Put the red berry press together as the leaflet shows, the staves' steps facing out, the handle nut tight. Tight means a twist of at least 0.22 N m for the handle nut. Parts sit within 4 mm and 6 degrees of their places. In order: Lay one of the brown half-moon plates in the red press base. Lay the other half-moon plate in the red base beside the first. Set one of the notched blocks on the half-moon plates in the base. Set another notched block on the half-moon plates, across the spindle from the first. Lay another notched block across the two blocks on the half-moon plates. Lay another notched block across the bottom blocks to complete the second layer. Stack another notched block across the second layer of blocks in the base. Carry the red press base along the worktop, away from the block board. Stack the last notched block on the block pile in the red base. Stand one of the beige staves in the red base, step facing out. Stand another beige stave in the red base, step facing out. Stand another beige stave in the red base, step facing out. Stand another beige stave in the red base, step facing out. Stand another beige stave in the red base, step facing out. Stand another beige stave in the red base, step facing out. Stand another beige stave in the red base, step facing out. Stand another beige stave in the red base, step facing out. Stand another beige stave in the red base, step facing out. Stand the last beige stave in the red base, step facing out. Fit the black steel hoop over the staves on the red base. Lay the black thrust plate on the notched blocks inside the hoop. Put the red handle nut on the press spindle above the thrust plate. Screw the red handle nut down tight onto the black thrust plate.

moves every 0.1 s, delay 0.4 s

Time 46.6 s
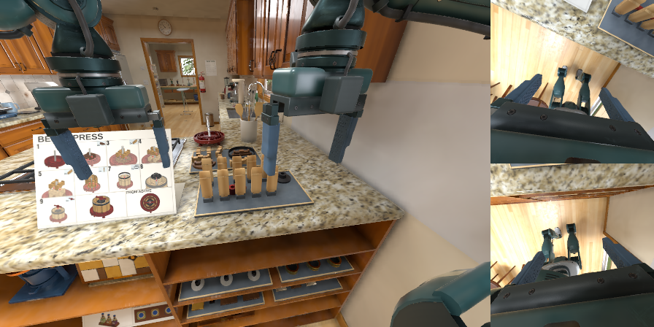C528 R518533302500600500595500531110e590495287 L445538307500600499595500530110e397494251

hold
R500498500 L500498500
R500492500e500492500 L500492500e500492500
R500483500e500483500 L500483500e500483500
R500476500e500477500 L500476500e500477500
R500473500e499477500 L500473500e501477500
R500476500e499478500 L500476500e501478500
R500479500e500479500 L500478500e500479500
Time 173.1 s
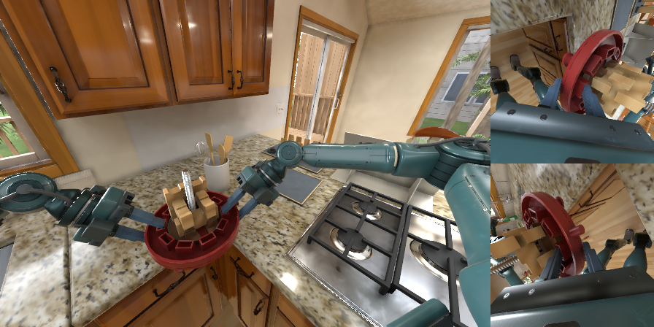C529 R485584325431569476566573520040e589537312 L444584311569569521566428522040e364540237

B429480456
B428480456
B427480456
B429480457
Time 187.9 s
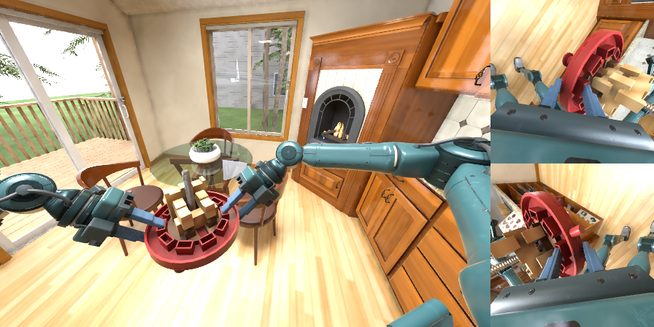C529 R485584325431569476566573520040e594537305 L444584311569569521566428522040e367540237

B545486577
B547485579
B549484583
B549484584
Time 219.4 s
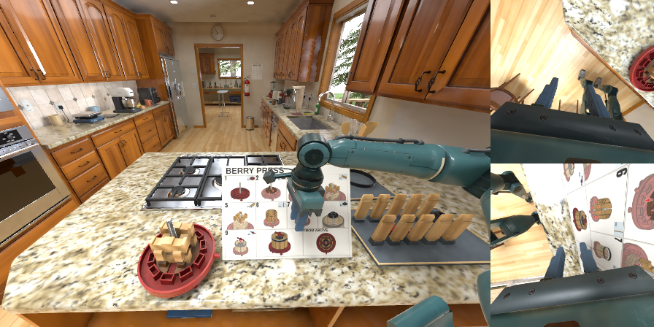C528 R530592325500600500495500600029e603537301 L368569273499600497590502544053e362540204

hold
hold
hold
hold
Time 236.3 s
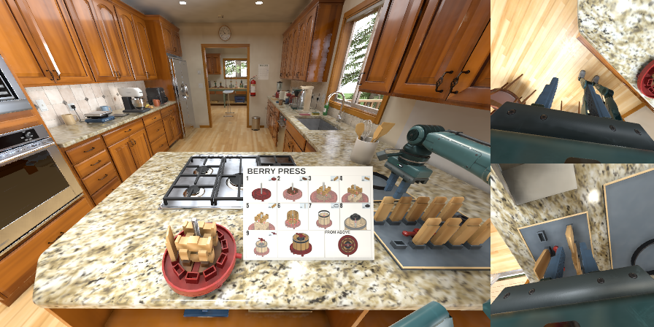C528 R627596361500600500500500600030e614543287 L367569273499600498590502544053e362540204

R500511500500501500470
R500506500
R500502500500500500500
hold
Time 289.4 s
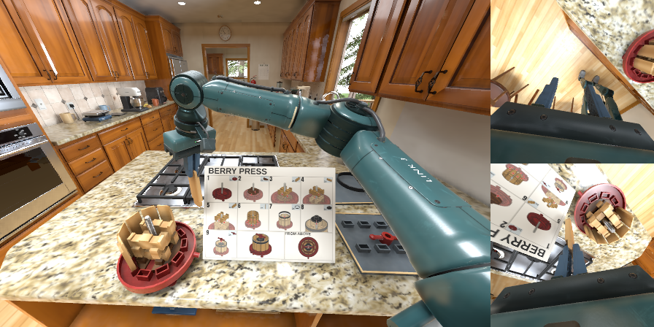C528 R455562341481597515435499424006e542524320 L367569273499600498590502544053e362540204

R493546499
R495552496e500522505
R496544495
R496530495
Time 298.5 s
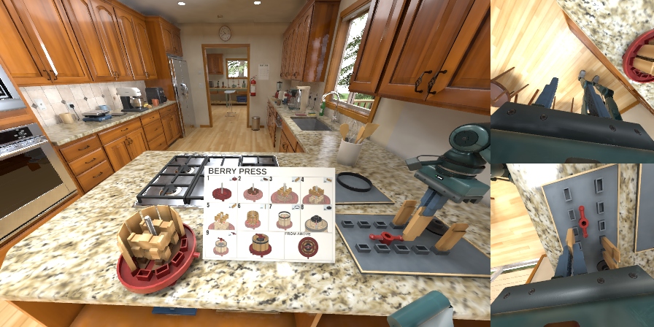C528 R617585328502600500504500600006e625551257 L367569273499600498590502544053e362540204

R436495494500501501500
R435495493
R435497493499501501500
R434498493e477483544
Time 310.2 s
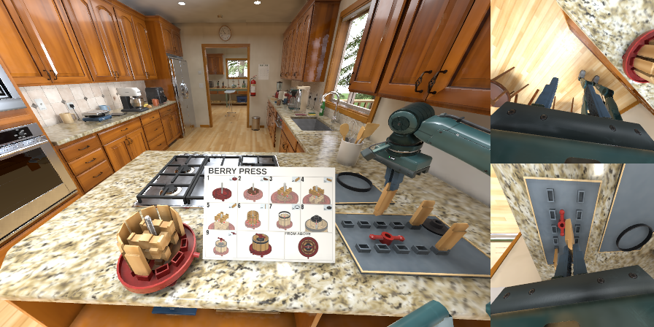C528 R604576346526596507473500596006e620544276 L367569273499600498590502544053e362540204

R436491487500472501500e486486522
R435493487500472501500
R434495487499472500500
R434497489499472500500
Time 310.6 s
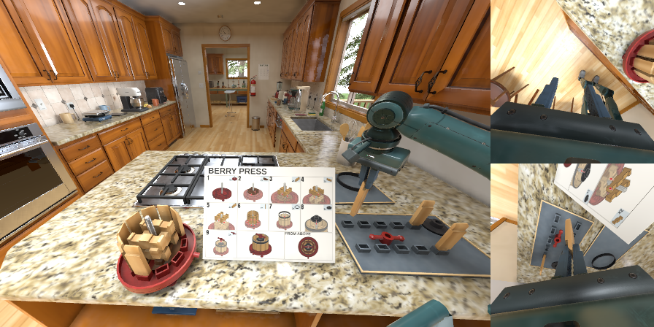C528 R578570340521596516439500579006e617543281 L367569273499600498590502544053e362540204

R435500490499472501500
R434502490499473501500e466486532
R433504490499474500500e460487533
R434506492499476500500e457489531
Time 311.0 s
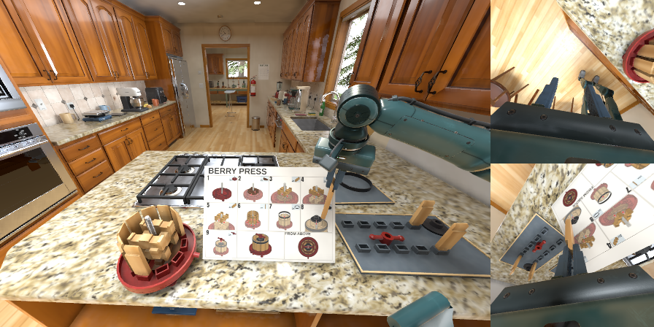C528 R550567335513596523413501549006e610537292 L367569273499600498590502544053e362540204

R435510493499478501500e452494529
R435512495500479501500e451496526
R436514497500481501500e447500523
R435516499500484500500e445501520
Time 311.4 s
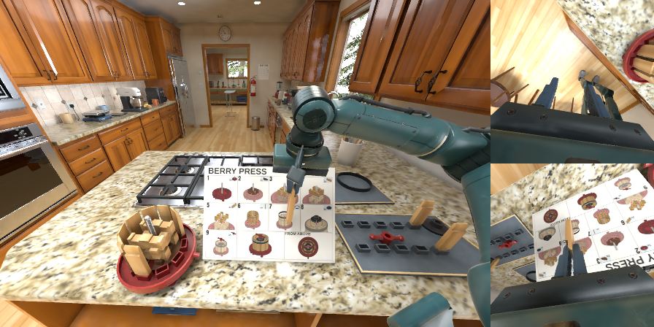C528 R522568331504597525401501512006e596531306 L367569273499600498590502544053e362540204

R436519502500491501500e443502515
R437521505500497501500
R439522508
R439522509
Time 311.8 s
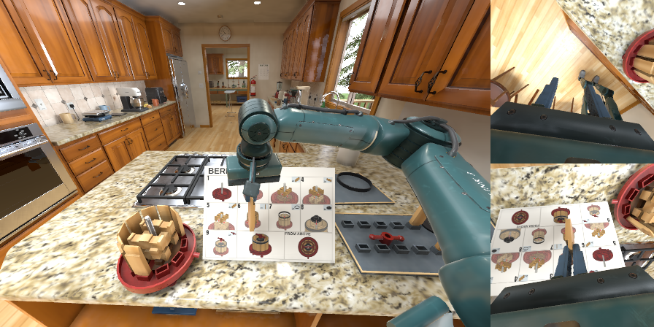C528 R492574328496597524402501481006e569530319 L367569273499600498590502544053e362540204

R441521507
R445518502501500501500
R456514499
R470511497
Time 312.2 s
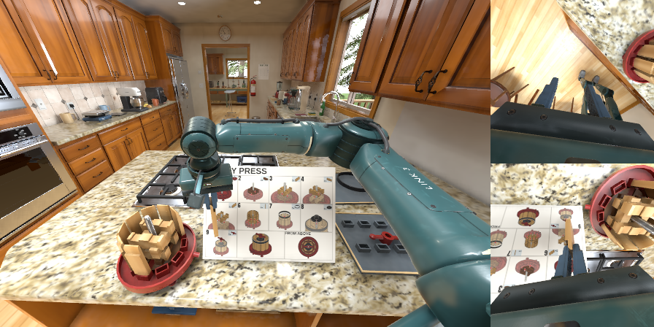C528 R469582330495597523402500478006e550531322 L367568273499600498590502544053e362540204

R485506499
R495502500
hold
hold
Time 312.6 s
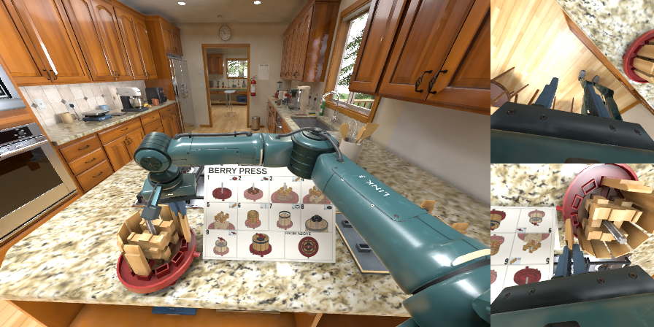C528 R448589331495597523402500478006e528536320 L367569273499600498590502544053e362540204

R499504498501501500500e497497499
R498508496501502500500
R498510497
R499510499
R500511499
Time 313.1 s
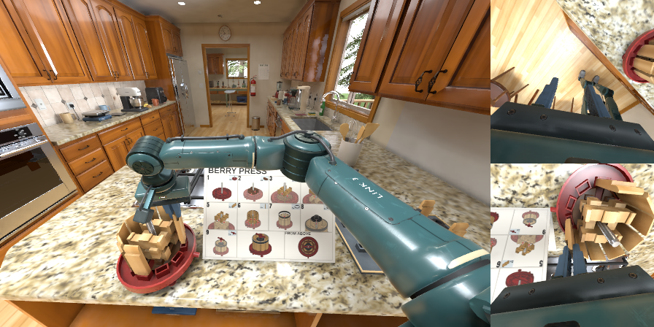C528 R446590330494597524402500478006e524537319 L367568273499600498590502544053e362540204

R500510499
R500510499
R500509499
R500506499
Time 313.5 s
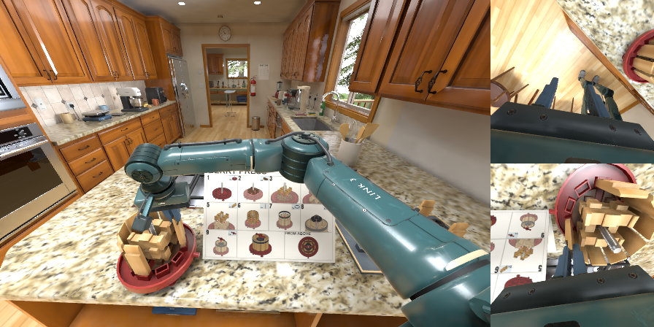C528 R445594330495597525402500480006e523537319 L367569273499600498590502544053e362540204

hold
hold
R499503499499500500510
hold
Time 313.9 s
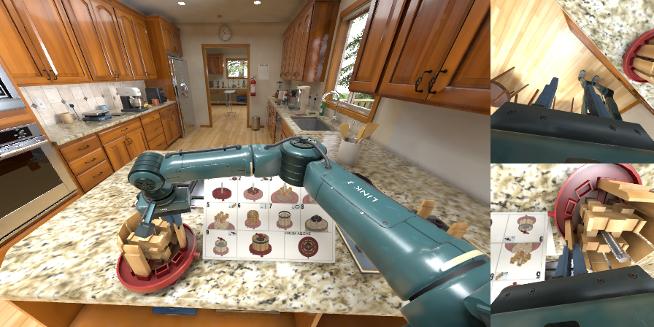C528 R445597329495597525402500480006e523539319 L367569273499600498590502544053e362540204

R500502500
hold
R501496502
R500486501
R501479501
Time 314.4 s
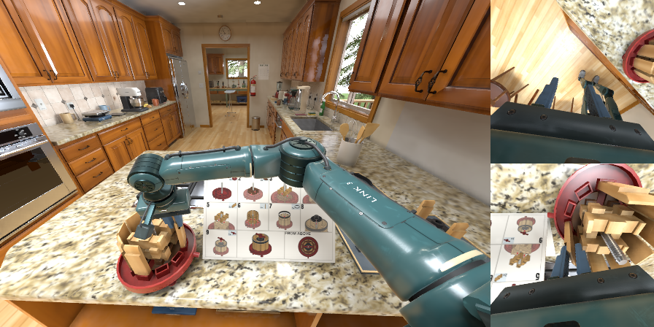C528 R445598329495597525402500480016e523540319 L367569273499600498590502544053e362540204

R503481500
R512485501
R525488503500501500500
R540490506500504500500
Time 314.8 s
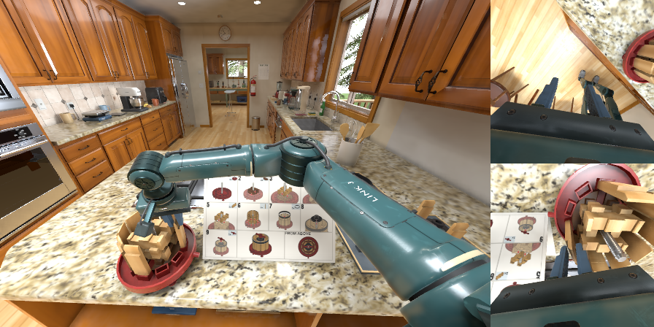C528 R445594329495597525402500480016e524537319 L367569273499600498590502544053e362540204

R553491508500507500500e549493508
R561491508501511500500e555492505
R564492508501513500500e556495501
R564494508501515499500e556498497
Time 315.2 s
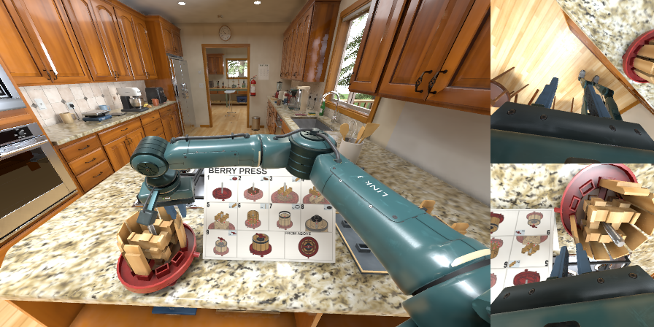C528 R453588330495597525402500481016e533535322 L367569273499600498590502544053e362540204

R565494509502516499500e557496492
R565495509502517499500
R566495509502519499500
R566495508502520499503
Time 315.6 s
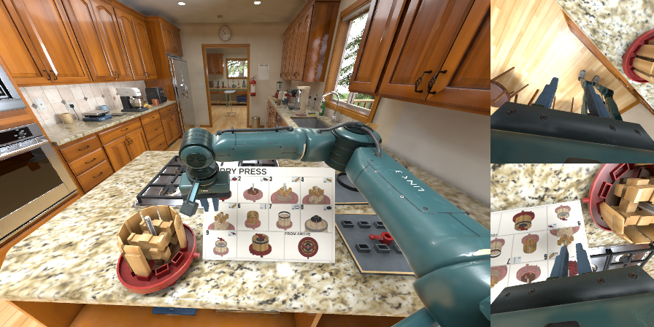C528 R478585334499596527400499497016e557533322 L367569273499600498590502544053e362540204

R565496508502520499500
R565497509502520499500
R566497509502521499500
R565497508502521498504e540504470
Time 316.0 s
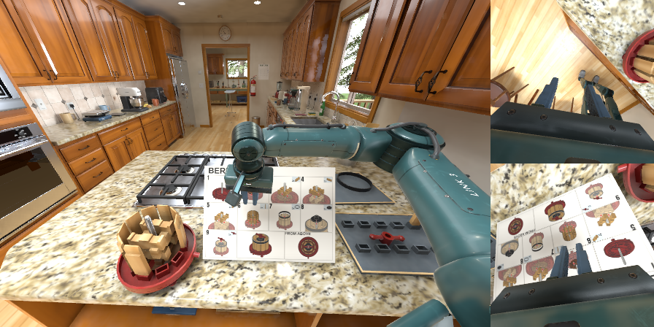C528 R506582338507595530403500523016e580533316 L367569273499600498590502544053e362540204

R566497508502521498500
R564498507502521498500
R565499507502522498500
R565499508502522498504
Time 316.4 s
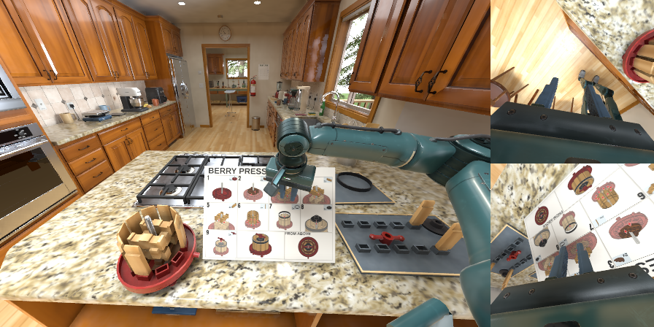C528 R530581341515594530412499547019e595536307 L367569273499600498590502544053e362540204

R566499508502521497500
R565500507501520497500
R564500507501520497500
R565501508501520497500
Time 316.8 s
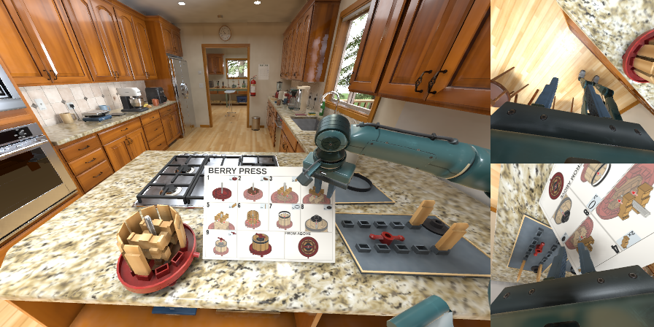C528 R558580344526593526431500572023e609539294 L367569273499600498590502544053e362540204

R565502508501519497500
R564503508501518498503
R564503508501517498500
R564504508501516497500
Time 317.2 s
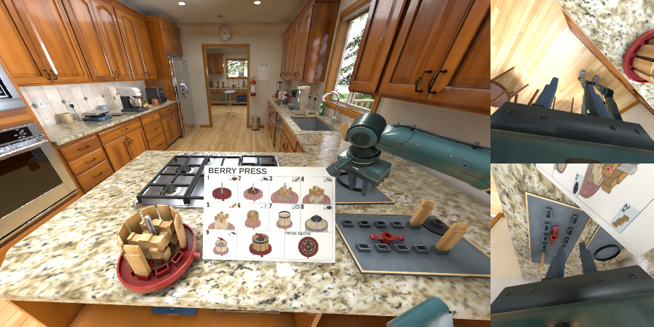C528 R586579347537591518456500590027e617543283 L367569273499600498590502544053e362540204

R563506508501514497500
R563508508501512498500
R563510509501510498500
R557514509500507498500
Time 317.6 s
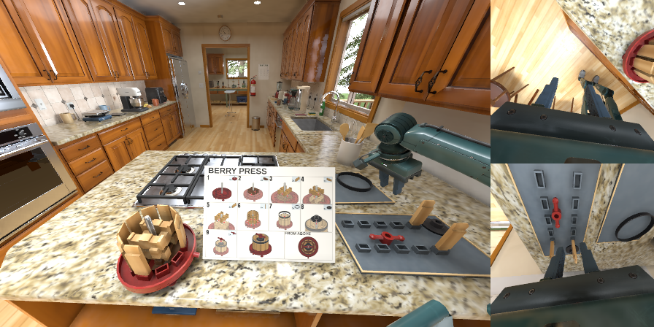C528 R614581350543590508481500598030e619544277 L367569273499600498590502544053e362540204

R549517508
R536518507501500499500e495498508
R521519505e497499505
R509515504e498500503
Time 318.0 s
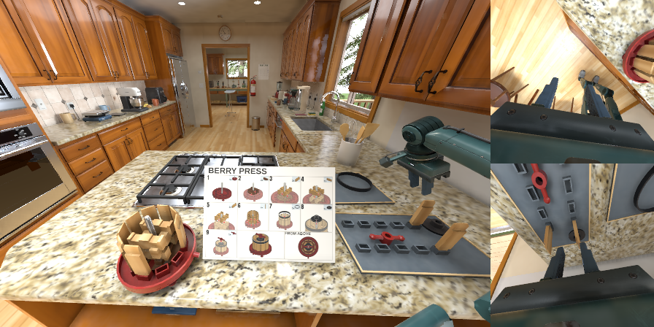C528 R641584352546589500500500600030e619545278 L367569273499600498590502544053e362540204

R503507502e498501501
Re499500500
hold
hold
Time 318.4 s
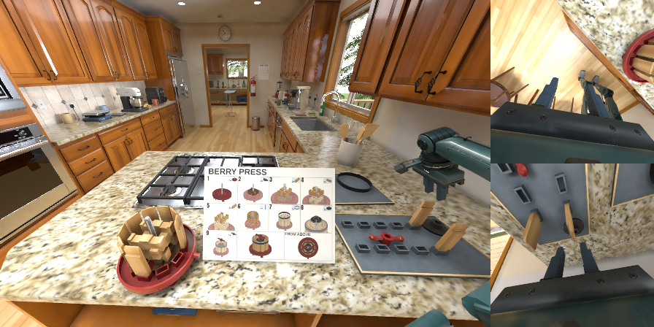C528 R657592354547588498504500600030e617545281 L367569273499600498590502544053e362540204

R500507501
R500514502499501499500
R500517501
R500516501
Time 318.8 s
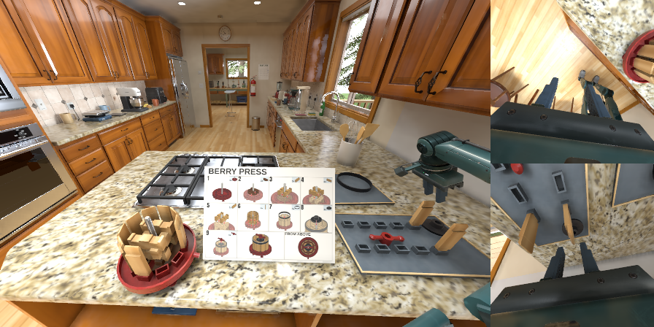C528 R658594355547588498503500600030e617545282 L367569273499600498590502544053e362540204

R500514500
R500511500500500500470
R500506500
hold
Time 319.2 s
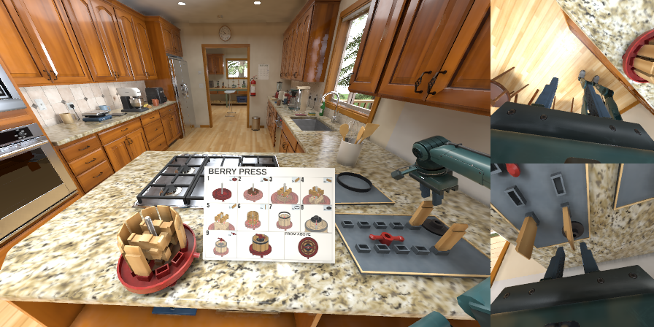C528 R658598355548588497504501600030e616546283 L367569273499600498590502544053e362540204

hold
R500500500
hold
R500499500
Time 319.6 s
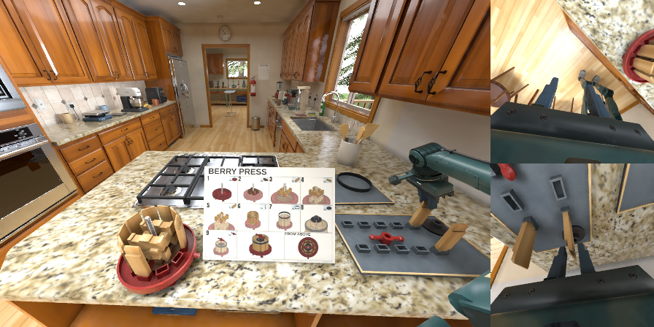C528 R658603355548588497504501600013e616547283 L367569273499600498590502544053e362540204

R500491500
R499482500
R498477500
R496477499
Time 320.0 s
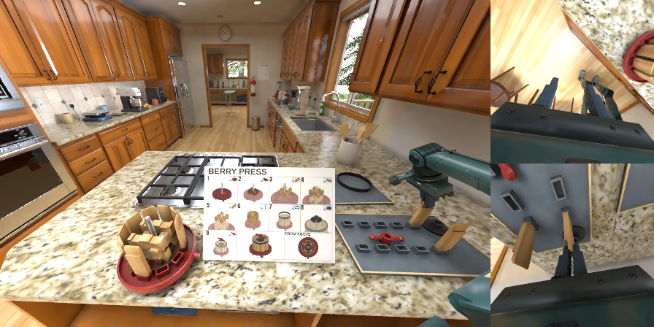C528 R658603355548588497504501600006e616547283 L367569273499600498590502544053e362540204

R486477496
R473478493
R458477490500497500500
R446477487500494500500
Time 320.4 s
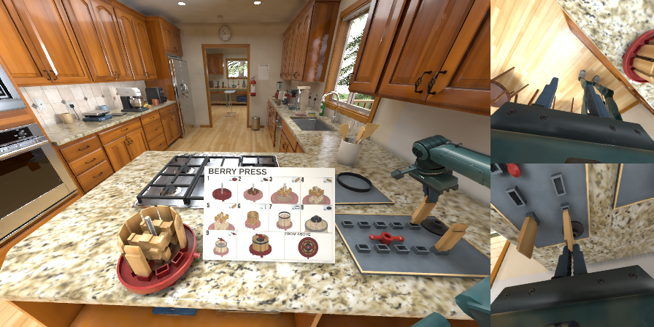C528 R658596355548588497504501600006e617546283 L367569273499600498590502544053e362540204

R440478486499492500500
R438479487499490501500
R438482487499488501500
R438484487499487501500
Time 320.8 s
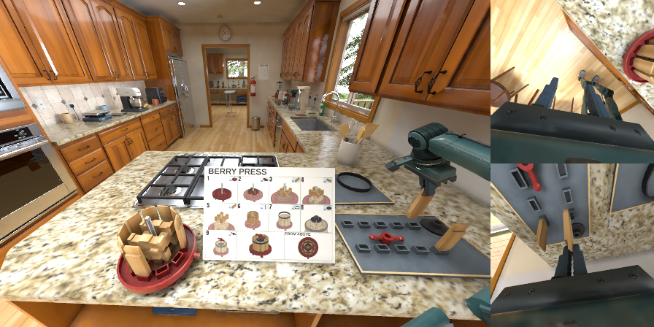C528 R641585351548587500499500600006e620545276 L367569273499600498590502544053e362540204

R438485487499486501500
R437486488500485500500
R443488490500486500500
R451491491499487501500
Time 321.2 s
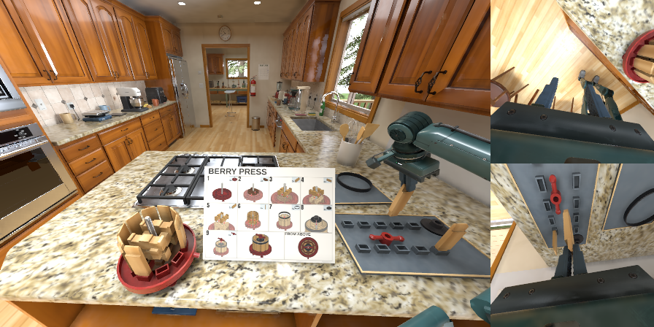C528 R618577347548588507485500599006e620545274 L367569273499600498590502544053e362540204

R453493492499488501500
R446492491499486501500e488479518
R439491489499484500500e484472522
R436491489500483500500e479471525
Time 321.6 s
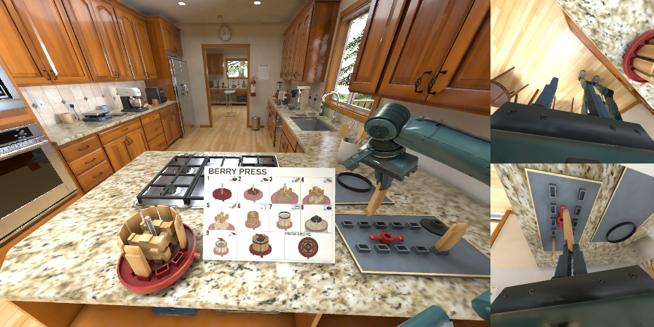C528 R594572342545588517465500594006e619544279 L367569273499600498590502544053e362540204

R434494489500483500500
R433497490499483501500e469472530
R434499490499483501500e463469528
R433500490500483501500e458470527
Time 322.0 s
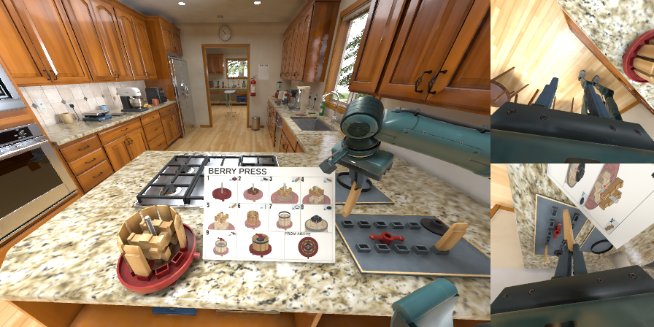C528 R570568338541588525446501584006e614536286 L367569273499600498590502544053e362540204

R433502490500484501500
R433506491499485501500
R433508491499486501500
R433510490500486501500e441489521
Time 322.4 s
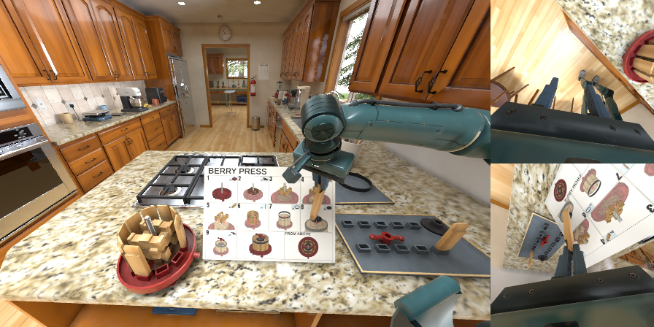C528 R542566334533588534427501569006e600523299 L367569273499600498590502544053e362540204

R432512489500487501500e439492517
R433514488500490501500e437497514
R434516487500492501500e436502511
R437518485e436505506
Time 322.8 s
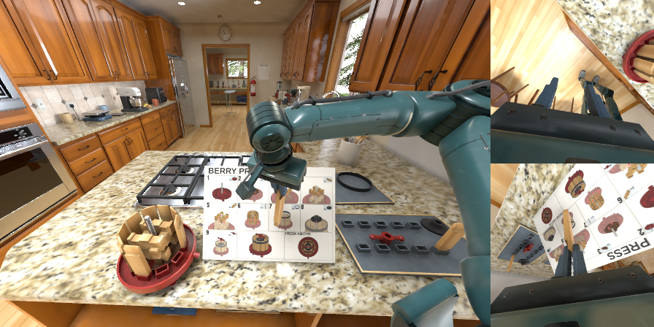C528 R515569329525588540414501552006e579515310 L367569273499600498590502544053e362540204

R438520483e435509501
R439522483e436513496
R438523485e438516491
R439521492e442518487
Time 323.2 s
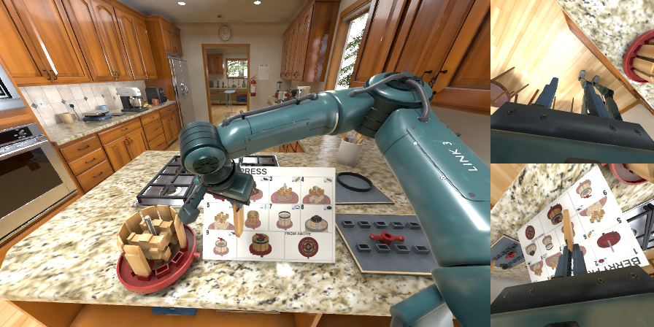C528 R487575324519588543408501540006e553513316 L367569273499600498590502544053e362540204

R443518499e449519485
R456514504
R470511506
R485506504
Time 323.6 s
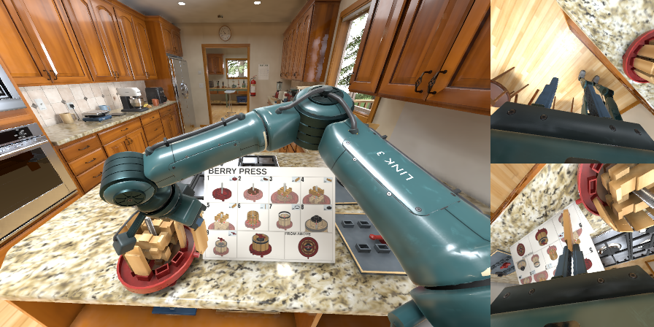C528 R462584318519588543408501539006e526517314 L367569273499600498590502544053e362540204

R494503502
hold
hold
hold
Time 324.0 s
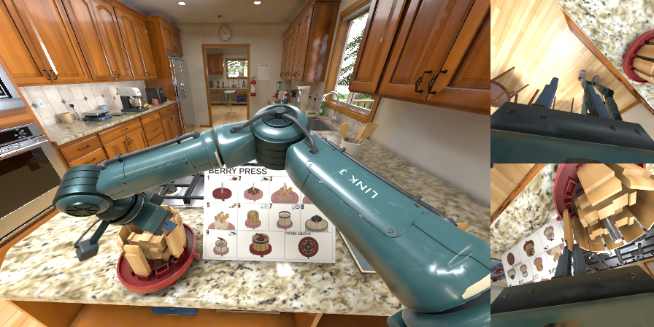C528 R446589319519588543408501539006e508524309 L367569273499600498590502544053e362540204

hold
R499505499
R498510499
R498512500
R499511500
R499510500
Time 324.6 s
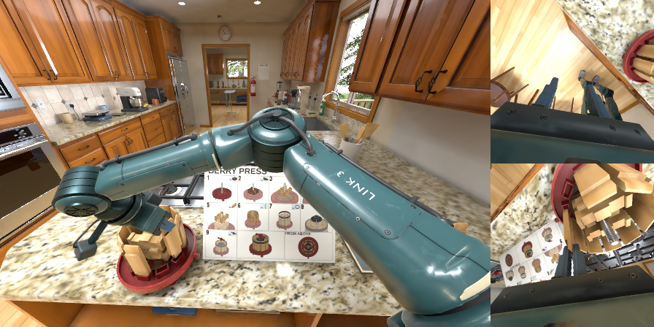C528 R445589319518588543408500539006e508524309 L367569273499600498590502544053e362540204

R499510500
R499510500
R500510500
hold
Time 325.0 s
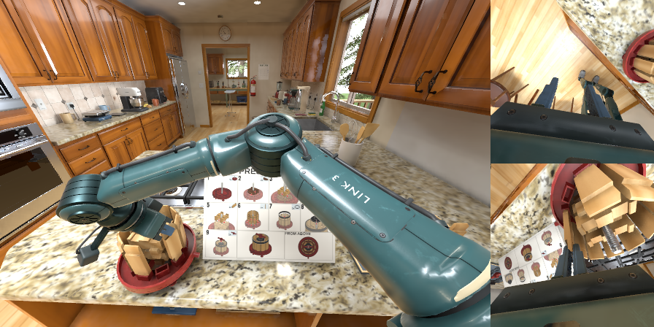C528 R445594319518589543408500539006e507527309 L367569273499600498590502544053e362540204

R500505501500500500500
hold
hold
R500505501500500500510
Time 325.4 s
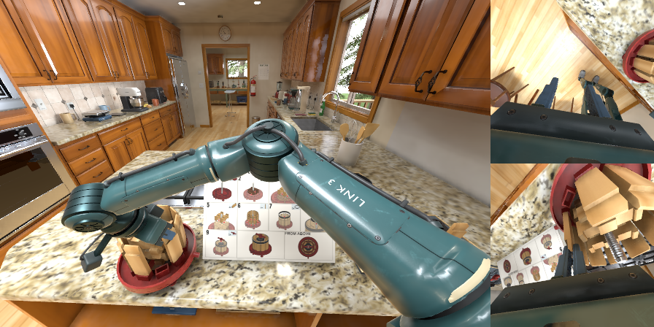C528 R444597319519588543408500539006e506529309 L367569273499600498590502544053e362540205

hold
hold
hold
R501497500
